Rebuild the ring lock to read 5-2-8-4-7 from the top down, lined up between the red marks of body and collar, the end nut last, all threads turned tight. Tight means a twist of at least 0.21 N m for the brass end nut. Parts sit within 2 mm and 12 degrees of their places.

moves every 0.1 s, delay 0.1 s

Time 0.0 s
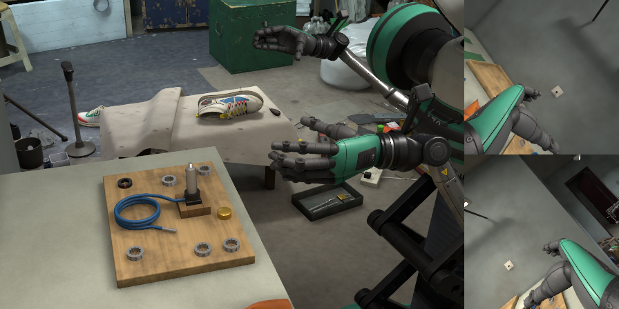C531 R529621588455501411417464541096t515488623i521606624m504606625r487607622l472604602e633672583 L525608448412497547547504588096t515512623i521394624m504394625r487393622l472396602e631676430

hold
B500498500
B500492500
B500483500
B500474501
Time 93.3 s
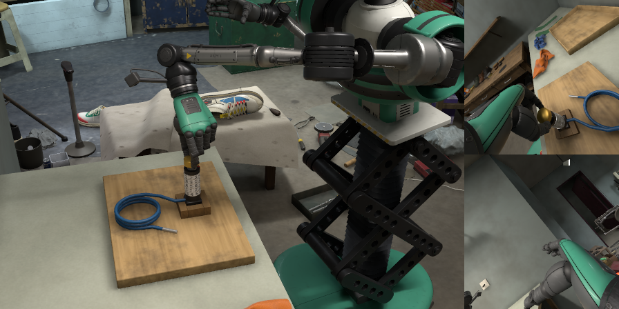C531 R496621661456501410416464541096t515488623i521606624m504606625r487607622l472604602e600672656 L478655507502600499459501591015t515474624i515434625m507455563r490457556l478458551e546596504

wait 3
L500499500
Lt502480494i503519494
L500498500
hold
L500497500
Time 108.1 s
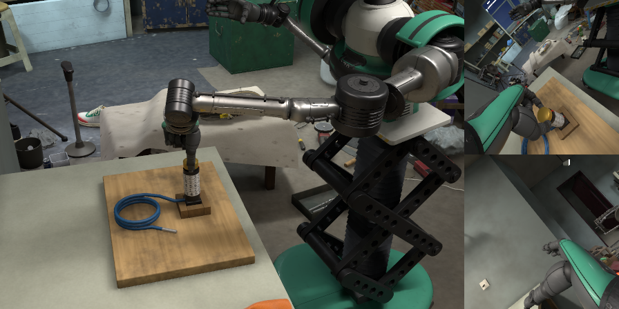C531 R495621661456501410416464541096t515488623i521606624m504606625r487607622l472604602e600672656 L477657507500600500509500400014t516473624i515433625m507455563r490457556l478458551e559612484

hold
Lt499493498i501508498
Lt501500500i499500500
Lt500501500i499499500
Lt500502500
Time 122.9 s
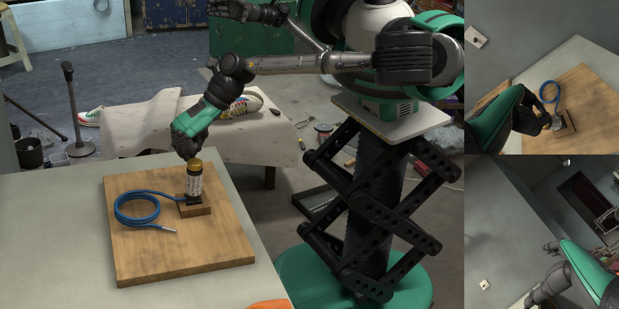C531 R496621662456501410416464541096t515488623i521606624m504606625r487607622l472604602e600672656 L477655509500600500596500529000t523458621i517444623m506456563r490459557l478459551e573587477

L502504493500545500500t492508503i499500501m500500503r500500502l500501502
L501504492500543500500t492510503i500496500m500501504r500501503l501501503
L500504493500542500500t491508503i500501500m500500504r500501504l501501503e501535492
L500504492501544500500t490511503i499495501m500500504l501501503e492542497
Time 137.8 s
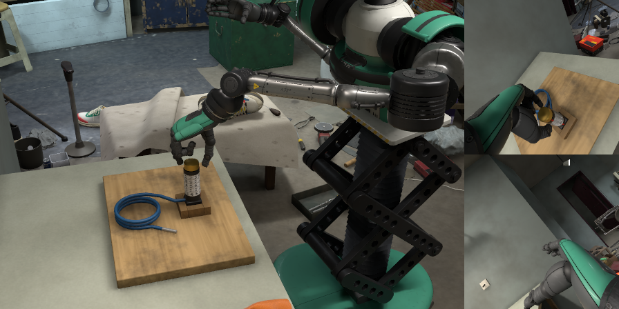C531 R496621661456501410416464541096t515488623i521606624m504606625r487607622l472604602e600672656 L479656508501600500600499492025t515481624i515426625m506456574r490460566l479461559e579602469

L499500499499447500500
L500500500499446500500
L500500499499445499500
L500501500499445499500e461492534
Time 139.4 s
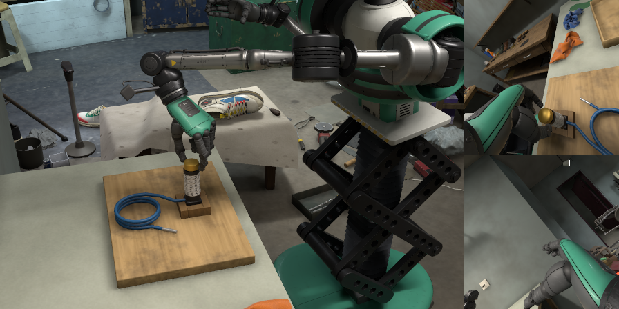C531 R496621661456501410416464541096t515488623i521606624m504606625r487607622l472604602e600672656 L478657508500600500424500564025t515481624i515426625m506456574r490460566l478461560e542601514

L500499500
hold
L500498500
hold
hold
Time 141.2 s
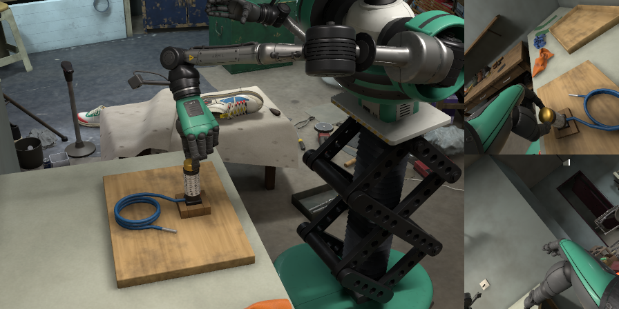C531 R496621661456501410416464541096t515488623i521606624m504606625r487607622l472604602e600672656 L479657507500600499468501595015t514475624i517435625m507456571r490459563l479460557e548592502

L499498499501558500500t506466486i506530486m500500497r500500497l500500498
L498498500501558500500t506473491i504522491m500500497r500500497l500500498
L497498501501558500500t506482495i502513495m500500497l500499498e539496463
L498498502501558501500t505488497i502508497m500500497r500499497l500499498
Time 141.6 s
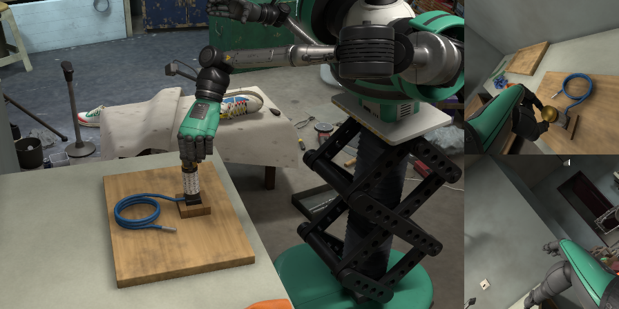C531 R496621661456501410416464541096t515488623i521606624m504606625r487607622l472604602e600672656 L479657507501600499547500588009t513471623i516439624m507456567r490460560l479460554e561588486

L500498503501558501500t503495499i500503499m500500497l500499498e537506470
L500498504501558500500t501500500i500501500m500499498l500499498
L500498504501553500500t500502501i500501500m500499500r500499500l500500499
L500498504502548500500t500501500i502509498m500500501l501500501
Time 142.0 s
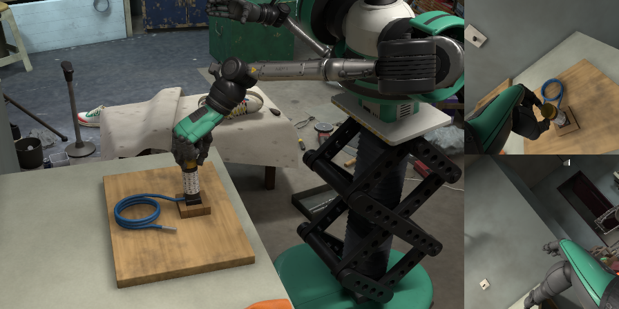C531 R496621661456501410416464541096t515488623i521606624m504606625r487607622l472604602e600672656 L478657507501600499596500527010t516469623i515432625m507456563r490459557l478459552e575590474

L501498504502544500500t500493498i502514497l501500501e509517491
L502498503501543500500t500490497r500499499e502524494
L501498503501544500500t502486496i503515496m500500499l500500499e493534498
L501498502501548500500t503485496i503517495m500499499e486543503
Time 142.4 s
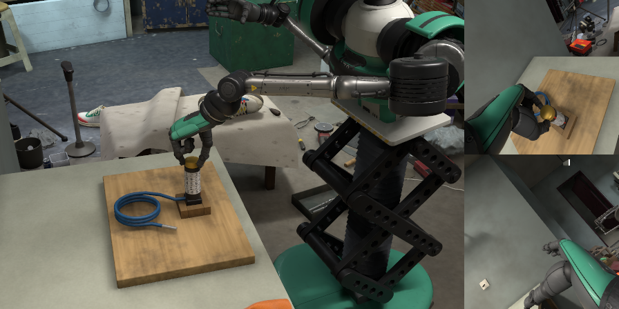C531 R495621661456501410416464541096t515488623i521606624m504606625r487607622l472604602e600672656 L478656507500600498593499464012t515471624i515432625m507456564r490458557l479459552e579597470

L502498502502553499500t503486496
L503498502501557499500t502489497i503516495
L503497503501559499500t501492498i503516496m500500499
L505497503501546499500t501494498i503516496
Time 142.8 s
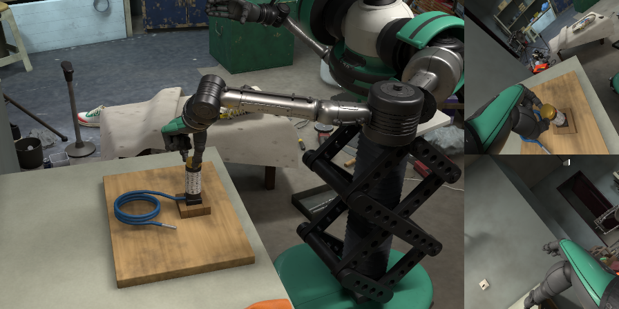C531 R495621661456501410416464541096t515488623i521606624m504606625r487607622l472604602e600672656 L478656507500600498548499412010t516468623i514431626m507455563r490457556l478459551e569611474

L506496502501524499500
Lt503493498i503515496
hold
hold
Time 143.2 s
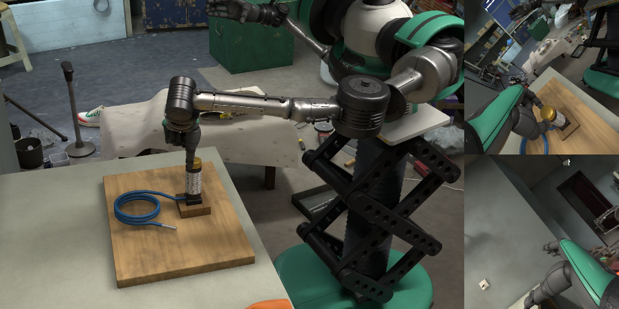C531 R495621661456501410416464541096t515488623i521606624m504606625r487607622l472604602e600672656 L478656508499600500509500400013t513470623i514431626m507455562r490457556l478459551e560612482

Lt505488497i502517495
L501500500500500500500t506487497i503518495
Li503517495
Lt502491498i502509498m500500501
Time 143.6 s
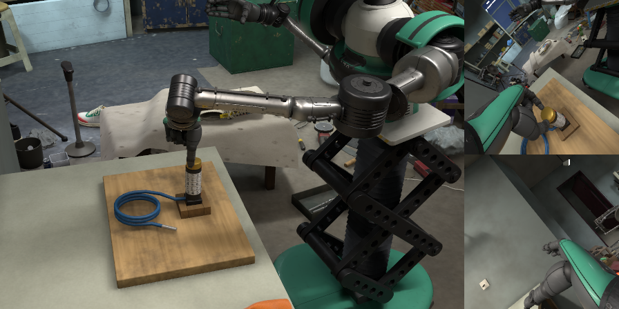C531 R495621661456501410416464541096t515488623i521606624m504606625r487607622l472604602e600672656 L478655508498600500509500400007t514468623i516438624m507455562r490457556l478459551e560612482

Lt501490497i501511497
hold
L500500500500500500500t502488497i502513496
hold
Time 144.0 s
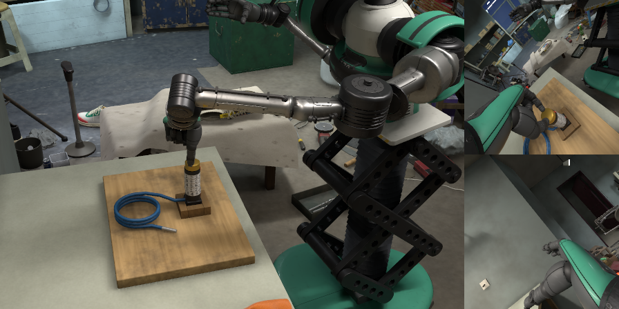C531 R496621661456501410416464541096t515488623i521606624m504606625r487607622l472604602e600672656 L478655508497600500509500400007t514468623i515438624m507455563r490457556l478459551e560612482

hold
hold
hold
L500499500500500500500
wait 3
L503502500500492495500
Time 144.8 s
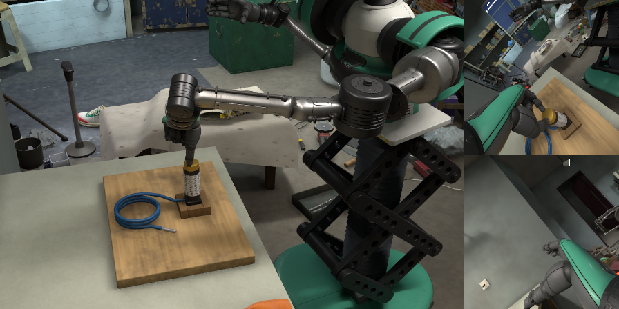C531 R496621661456501410416464541096t515488623i521606624m504606625r487607622l472604602e600672656 L477654508496600500509500400006t514468624i516438625m507455563r490457556l478459551e560612482

L505504500500482494500t502492497i502509497m500500501r499500501
L505505500500467496500t502502499i500499499m500501505r499500503l501501503
L504505499499455499500t503511501i499490501m499501509r500502507l501503505e539497469
L503505499499447499500t503512501i499487501m499501505r500501504l501502506e542491471
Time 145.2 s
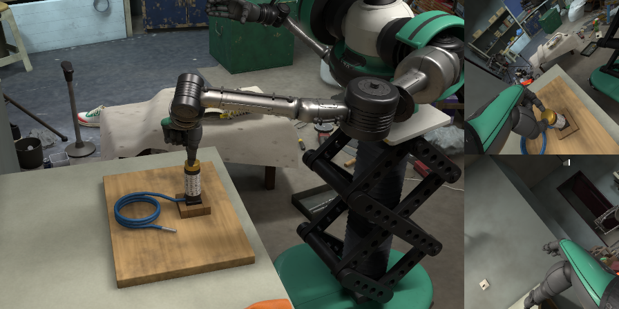C531 R495621661456501410416464541096t515488623i521606624m504606625r487607622l472604602e600672656 L478655508501600500532499405007t512468623i516438624m507456565r490457558l479459552e564612478

L502504499500446500500t502512501i499488501m500500502r500500502e536486478
L500503500500448501500t501505500i500493500m500500502r500500502l500500503
L499500501500451501500i500499500m500500504
L500500501499452500500t500499500i500502500r500500502
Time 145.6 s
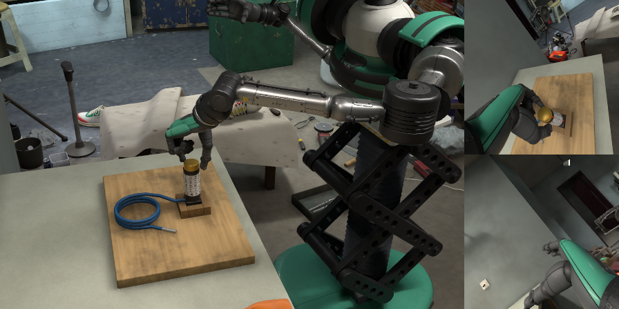C531 R496621661456501410416464541096t515488623i521606624m504606625r487607622l472604602e600672656 L479656507502600500587498450026t515481624i515424625m506456571r490459563l479461558e578607469

L500500500499451500500r500500502
L500501500499450500500e488486508
L499501500499448500500r500501501
L499500500498446500500
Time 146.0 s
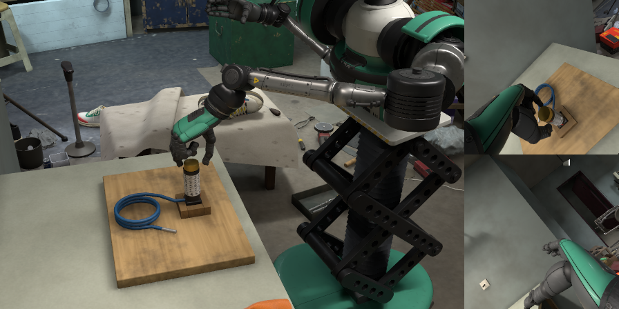C531 R496621661456501410416464541096t515488623i521606624m504606625r487607622l472604602e600672656 L479657508502600501599498516025t515480624i515425625m506457574r490459565l479461559e577601470

L499500500498445499500e464493526
L500500499498445499500
L500500499498446499500e462497534
L501501500498446499500
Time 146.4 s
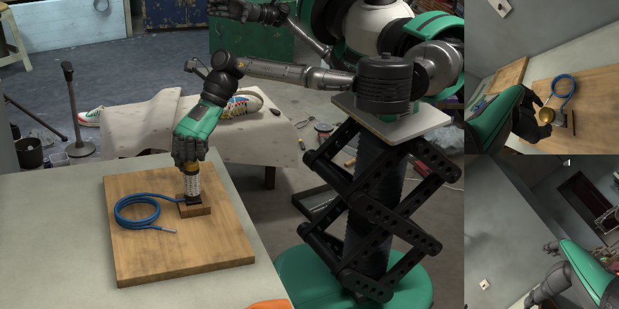C531 R496621661456501410416464541096t515488623i521606624m504606625r487607622l472604602e600672656 L478656507501600501561498579025t515480624i515425625m506457574r490460566l479461559e565599479

L501500500498445499500e465505539
L501501501498445498500e468502543
L501501501499446498500e472501544
L501500501499446499500e474503546
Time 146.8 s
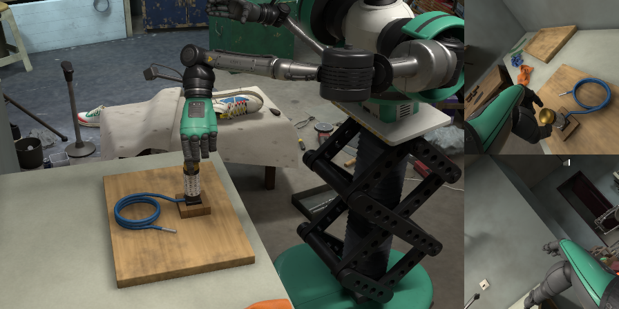C531 R496621661456501410416464541096t515488623i521606624m504606625r487607622l472604602e600672656 L478657507500600500490500600025t515480624i515425625m506457574r490460566l479461559e551600494

L502501501499446499500e476503550
L501500501499457499500e482501546
L499497501499478500500
hold
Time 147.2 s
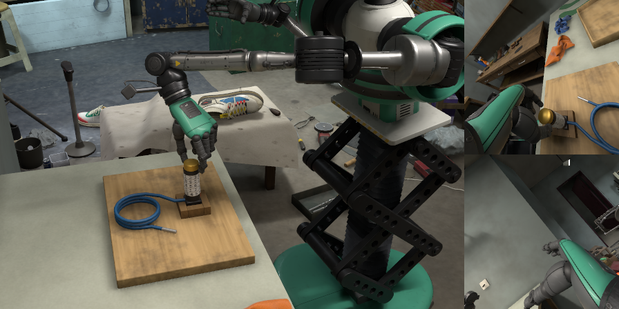C531 R496621661456501410416464541096t515488623i521606624m504606625r487607622l472604602e600672656 L479658507502600500428501569025t515480624i515425625m506457574r490460566l479461559e542600512

hold
hold
L500500500500500500500
L500500500
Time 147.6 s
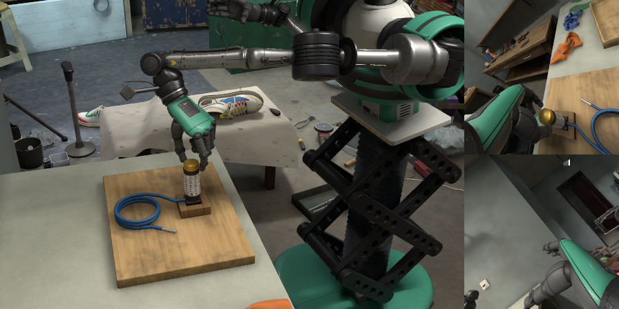C531 R496621661456501410416464541096t515488623i521606624m504606625r487607622l472604602e600672656 L479657507501600500424501565025t515480624i515425625m506457574r490460566l479461559e541600515

L500500500t500496500i500505500
L500500499501501501500
L499500499501502502500i500505500
L500500499500502501500t500502500i500505500
L500499500500503500500t500498500
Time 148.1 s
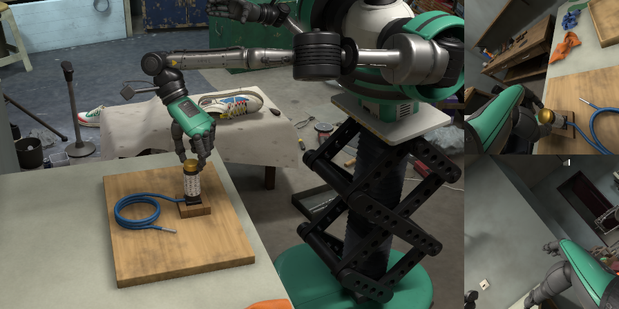C531 R496621661456501410416464541096t515488623i521606624m504606625r487607622l472604602e600672656 L478657507500600501425500566020t515478624i515430625m506457574r490460566l479461559e542600513

L500499500500504500500t501483496i502516495m500500498r500500498l500499499
L500499500500510500500t503465489i505531487m500500497r500500497l501500497
L501499500500517500500t505456480i508540478m500500497r500500497l501500497
L501498499500529501500t505458481i507538479m500500497r500500497l501500497
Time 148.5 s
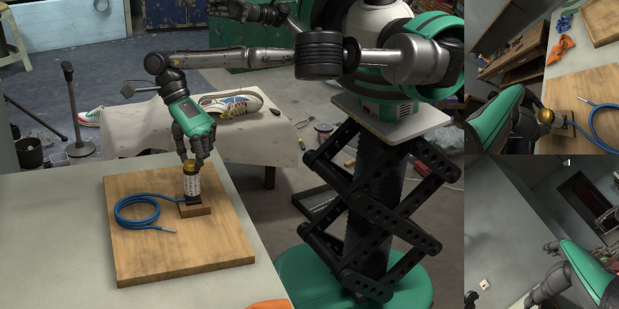C531 R495621661456501410416464541096t515488623i521606624m504606625r487607622l472604602e600672656 L478658507500600500432500573014t516475624i516435624m506456572r490460563l479461557e543599512

L500498499500544501500t504459482i507537481m500500497r500500497
L500498500500554501500t503463484i506534483m500500497r500500497l500500498
L501498500501558500500t502468488i505530487m500500497r500500497l500500498
L501497500501558500500t502475492i504523492m500500497l500499498
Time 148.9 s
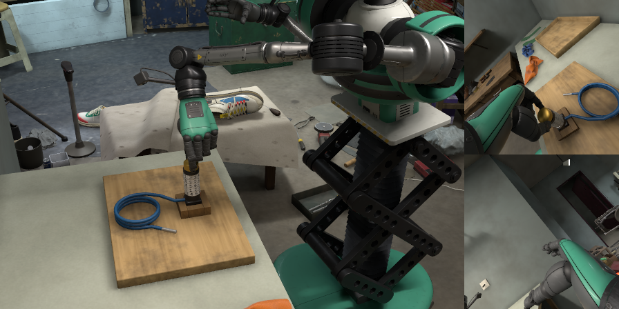C531 R496621661456501410416464541096t515488623i521606624m504606625r487607622l472604602e600672656 L478658507500600500488500599014t516474624i516435624m506456568r490460560l479461554e549591500

L500497500501558500500t501480494i502519494m500500497r500499497l500499498
L500497501501558501500t500484496i500515496m500500497e537493463
L501497501501558501500t500487497i500513496m500499498l500499499
L501497501501559501500t500488497i501512497m500499498r500499499l500499499
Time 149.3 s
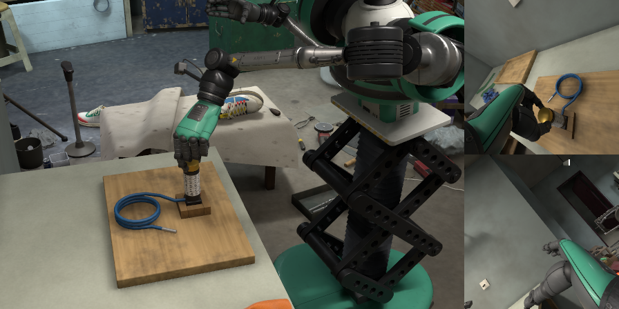C531 R495621661456501410416464541096t515488623i521606624m504606625r487607622l472604602e600672656 L478657507500600500564500577015t516474624i515434625m506456564r490459557l479460552e563587485

L501497501501559501500t500489497i502512497m500499499l500499499e535511471
L501497501501555501500t499488497i502514496r500499499l500499499
L501497501501549501500t499486497i503518495r499498499
L501497500501545501500t499484496i503519494
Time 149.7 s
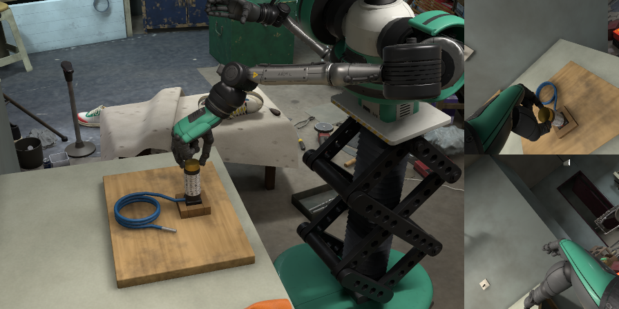C531 R496621661456501410416464541096t515488623i521606624m504606625r487607622l472604602e600671656 L478657508500600499600500509016t516474624i515433625m506455563r490458556l478458551e576590473

L500497500501544501500
L500496500502543500500t500485496i503517495e496530496
L500496500502544500500t500486496i503516495e489540500
L501496500501550500500e479541508
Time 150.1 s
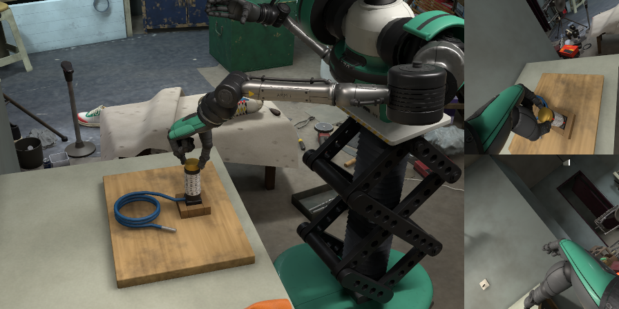C531 R495621661456501410416464541096t515488623i521606624m504606625r487607622l472604602e600672656 L478657508500600499587499450016t516474624i515433625m506455563r490457556l478458551e579599470

L501497500501555500500e467529519
L501497501501558500500t500485496i502518495
L501497501501554501500t501482495i503519494
L501496502501535501500i503520493
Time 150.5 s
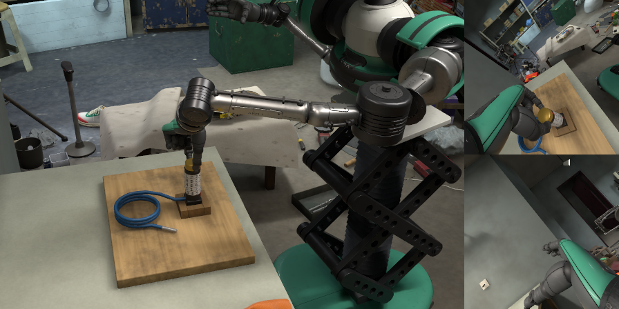C531 R495621661456501410416464541096t515488623i521606624m504606625r487607622l472604602e600672656 L478656507500600500529500404016t515475624i515434625m506455563r490457556l478458551e567612476

Li503518494
Lt501483495
hold
hold
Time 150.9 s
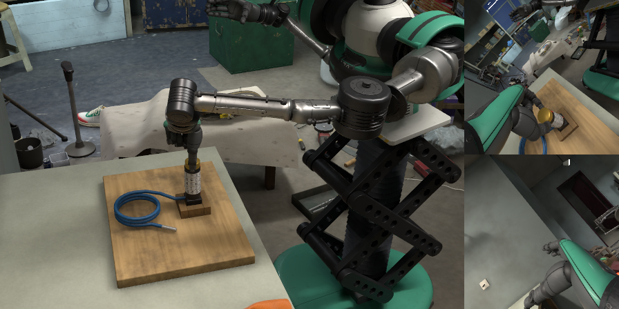C531 R495621661456501410416464541096t515488623i521606624m504606625r487607622l472604602e600672656 L479656508500600501509501400016t515475624i515434625m506455563r490457556l478458551e560612483

L501498501499499500500
L500499501499493500500t500491498i501509498
L500500501499483500500t500501500i500499500e515497486
L500500500499467500500
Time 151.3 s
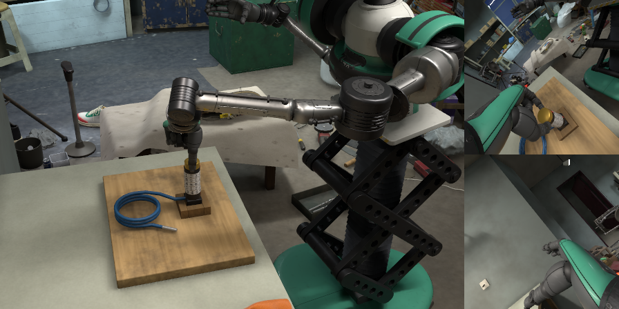C531 R495621661456501410416464541096t515488623i521606624m504606625r487607622l472604602e600672656 L478656508500600500515500401017t514476624i515434625m506455563r490457556l478458551e560612482

L501499500499454500500t501501500i500499500
L501500499500448500500t501501500i500499500e537490474
L500501499500448501500t500503500i500498500
L500501499500449501500t500503500i500495500m500501505r500501502l500501501
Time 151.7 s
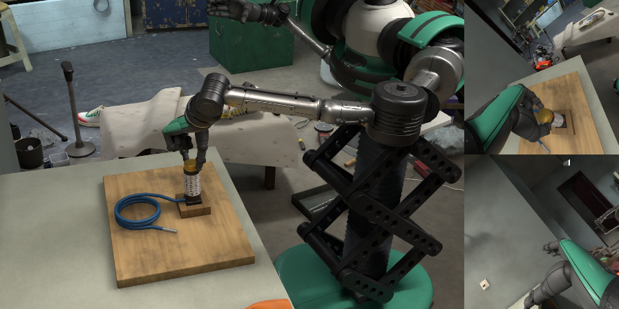C531 R496621661456501410416464541096t515488623i521606624m504606625r487607622l472604602e600672656 L478656508501600499570498428020t515478624i515430626m506455563r490457556l478458551e572610472

L500501500500451501500m500502507r500502506l501502505
L500501500500453501500m500502507r500501504l501502504
L500501500500453501500m500500506r501503504l500500504
L500501500499452501500r501502504l500501504e489496506
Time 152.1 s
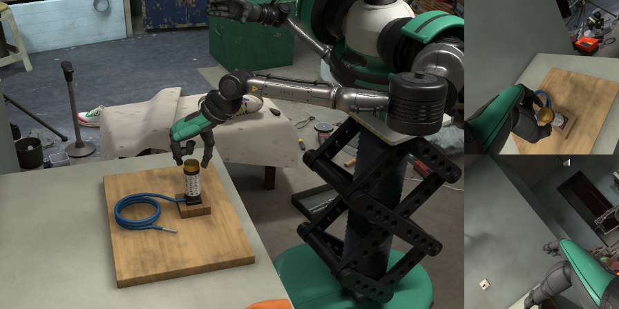C531 R496621661456501410416464541096t515488623i521606624m504606625r487607622l472604602e600672656 L478657508501600500599499487024t514480624i515425626m506457570r490458560l478460555e579603469

L499501499499449500500i500501500m500499503l501501504
L499501499499447500500r500500502e471495518
L499500499499445500500r499500502
L500500499498445500500
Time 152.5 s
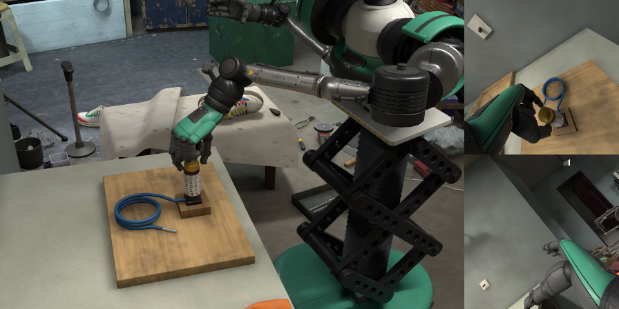C531 R496621661456501410416464541096t515488623i521606624m504606625r487607622l472604602e600672656 L478657507500600501583500555024t514480624i515426626m506456574r491460564l479461559e573602473

L501501500498445499500r500499501e462494534
L501500500498446499500
L500499500499446499500e465501539
L501502501499446499500e468499542
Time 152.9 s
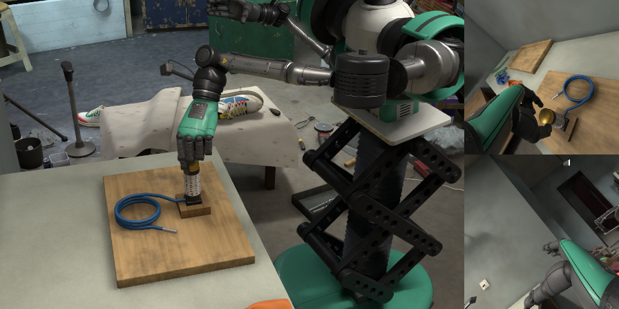C531 R496621661456501410416464541096t515488623i521606624m504606625r487607622l472604602e600672656 L478657507499600500522500597024t514480624i515426626m506456574r490460566l479461559e558600485

L501501501499445499500e472498544
L501499500499446500500e474501544
L501501501500446499500e478505547
L501501501500454499500e481503546
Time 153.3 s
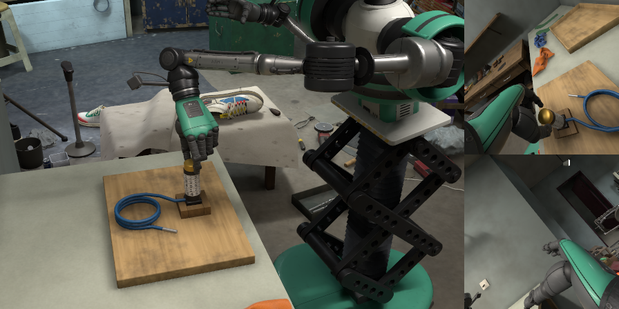C531 R496621661456501410416464541096t515488623i521606624m504606625r487607622l472604602e600672656 L478657507500600500449500586024t514480624i515426626m506456574r490460566l479461559e547600502

L499499501499473500500
hold
L501499499
hold
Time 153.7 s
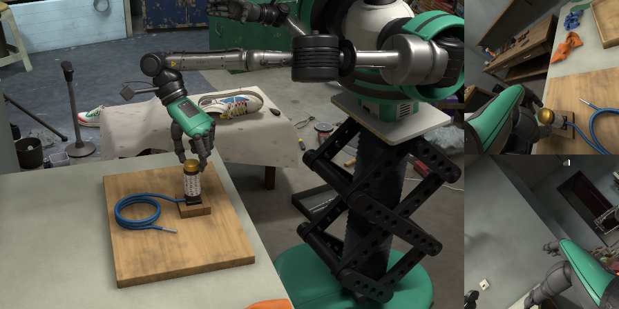C531 R496621661456501410416464541096t515488623i521606624m504606625r487607622l472604602e600672656 L478658507500600499423501564024t514480624i515426626m506456574r490460566l479461559e541601514

hold
hold
hold
L500500500501501501500t500496500i500506500
L500500501502502501500t500495500
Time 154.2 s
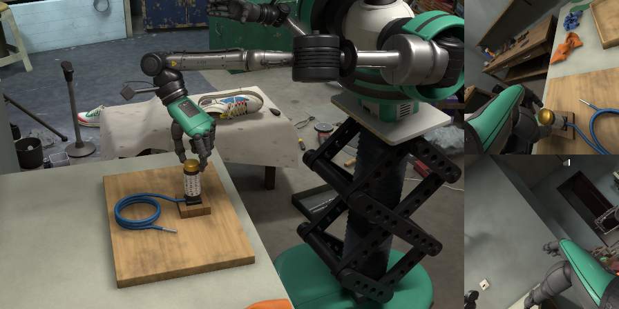C531 R496621661456501410416464541096t515488623i521606624m504606625r487607622l472604602e600672656 L478657507500600499424501565024t514480624i515426626m506456574r490460566l479461559e542601514

Li500507500
L500500500500502500500t501496499i501505498
L500500500500503500500t502483495i503517494m500500498r500500498l500500498
L500499500500504500500t503469489i505529488m500500497r500500497
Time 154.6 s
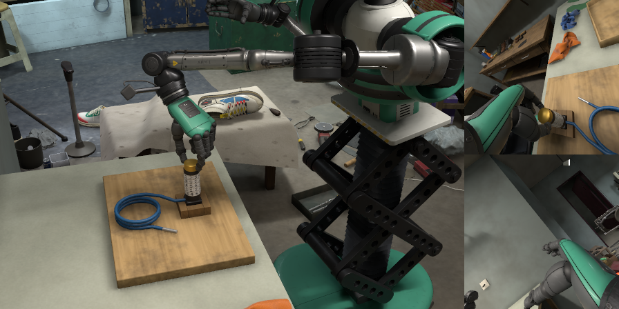C531 R496621661456501410416464541096t515488623i521606624m504606625r487607622l472604602e600672656 L478658507500600500426499567017t515477624i515433625m506456574r490460566l479461559e542601513

L501498499500510500500t504460483i506537482m500500497l501500497
L501498499500519500500t505460482i507538481m500500497r500500497
L500498499500534501500t505459481i507538480m500500497r500500497l501499497e514477476
L500498500500546501500t504461483i506536482m500500497
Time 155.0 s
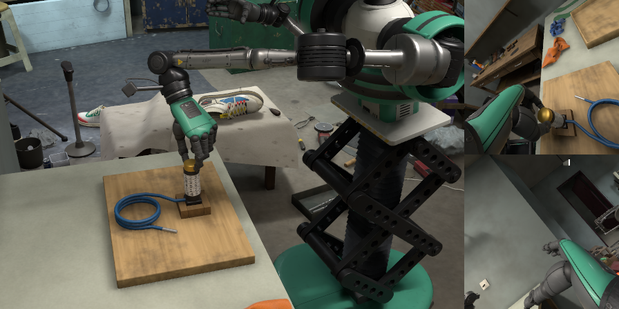C531 R495621661456501410416464541096t515488623i521606624m504606625r487607622l472604602e600672656 L478658507500600501440500580014t515474624i516435624m507456570r491460562l479461556e544598509

L501498499500552500500t504466486i506533485m500500497r500500497l500500498
L501498500500551500500t503471490i505528489m500500497l500500498
L500497500501546500500t502476492i504523492m500500497r499499497l500500498e525483471
L500498500501540501500t500480494i503519494m500500497l500499498
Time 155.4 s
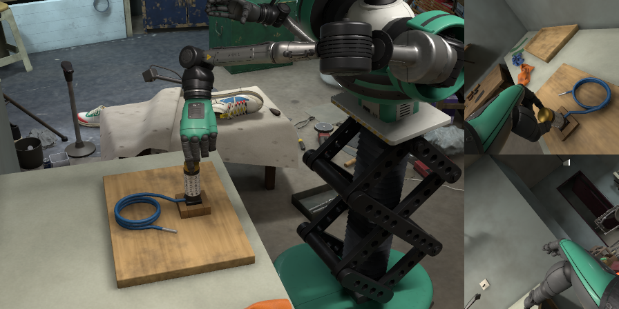C531 R495621661456501410416464541096t515488623i521606624m504606625r487607622l472604602e600672656 L478658507500600500506500600014t517474624i515435625m507456566r491460559l479460553e552589496

L501498500500536501500t499484496i503516496
L501498501500532501500t499486497i501514496m500499498r500499499l500499499
L500497501500521500500i502515496l500499499
Lr500498499
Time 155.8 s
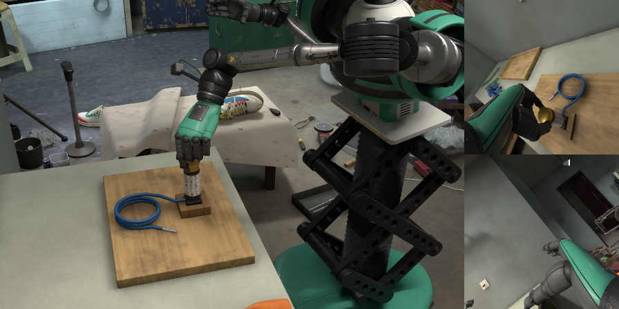C531 R495621661456501410416464541096t515488623i521606624m504606625r487607622l472604602e600671656 L478658507500600500552500585015t516475624i515434625m507455563r490459557l478459551e561586487

hold
L501498500
L501498500
L501498500501501500500t500475492i505525491m500500501r500500501l500500501
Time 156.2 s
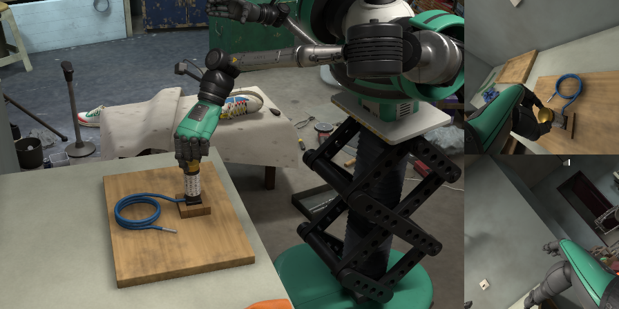C531 R495621661456501410416464541096t515488623i521606624m504606625r487607622l472604602e600671656 L478658507500600500555500584016t516475624i515434625m507455563r490457556l478459551e563586485

Lt502462483i507538481
L501498500501503500500t503458480i507541478
L501498501500504500500t504457479i506542476r500500499
L501498500500506500500m500500499
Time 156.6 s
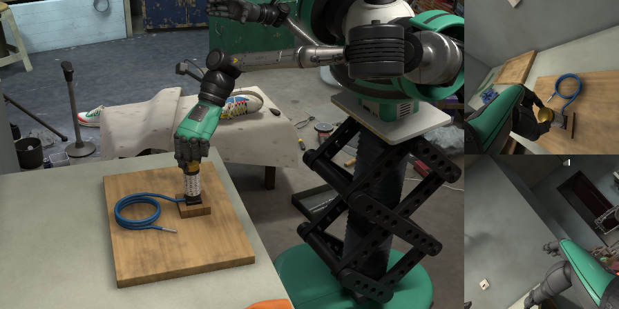C531 R495621661456501410416464541096t515488623i521606624m504606625r487607622l472604602e600671656 L478658507500600501557500582014t515473624i516434625m507455563r490457557l478459552e563586484

L501498500500508500500l500500499e506497496
L501498500501511500500
L500498500501514500500
L500497500501519500500
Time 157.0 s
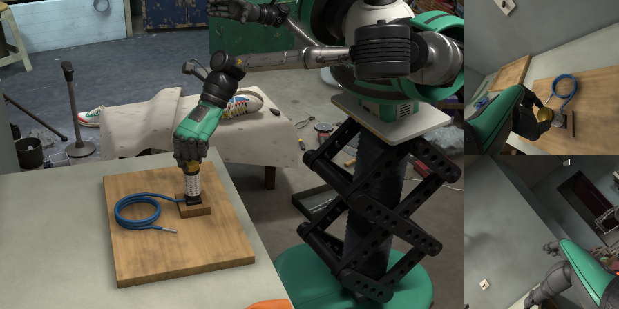C531 R495621661456501410416464541096t515488623i521606624m504606625r487607622l472604602e600672656 L478658507500600501567500574013t515472624i515433625m507455563r490457556l478459551e565586483

L501498500500524500500
L501498500500526501500e517503486
L501498501501528501500
L501497501501528500500
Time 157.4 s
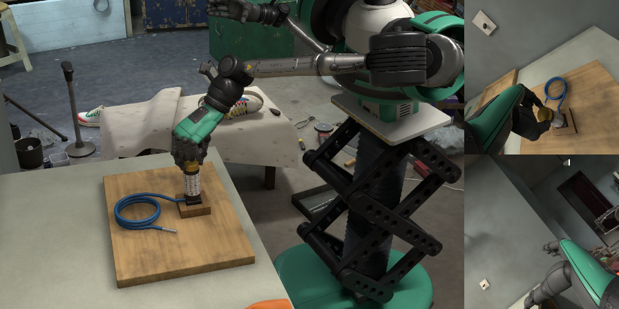C531 R495621661456501410416464541096t515488623i521606624m504606625r487607622l472604602e600672656 L478657507499600500587500549013t516472624i515433625m507455563r490457556l478459551e571587478

L501497501501528500500e515505489
L501497501500528500500t504460481i509545476
L501497501500528501500
L501497501501528501500
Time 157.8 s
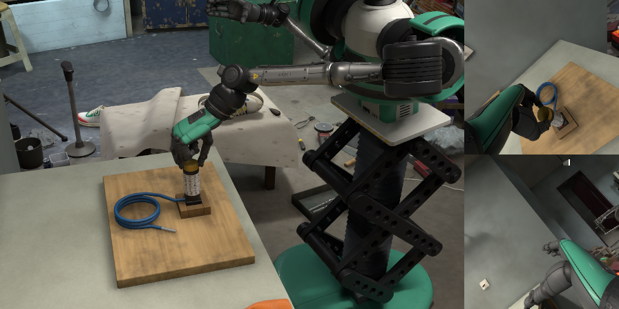C531 R495621661456501410416464541096t515488623i521606624m504606625r487607622l472604602e600672656 L478657507500600500599500512013t516471624i515432625m507455563r490457556l478459551e577589473

L501497500501528500500
L501497501501526500500
L501497501501522500500e501510497
L501497501501516500500t501461481i509546475
